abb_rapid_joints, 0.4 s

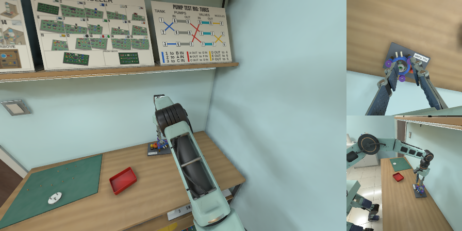R joints -24 55 -18 55 16 72 146, 660 175 972, 0 0 -100, -67 74 0, 32. Torso joints 376. Base. Camera 10 130 1536, 85 -5 -52, -6 -100 0
MoveAbsJ [-23.8,55.5,-18.2,54.5,15.6,72.3,146.0], vmax, fine, tool0;
g_MoveTo 31.6;
Set_torso [376.2];
Set_base [0.0,0.0,0.0];

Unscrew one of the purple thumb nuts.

MoveAbsJ [-25.8,60.9,-19.9,51.3,18.3,70.2,159.3], vmax, fine, tool0;
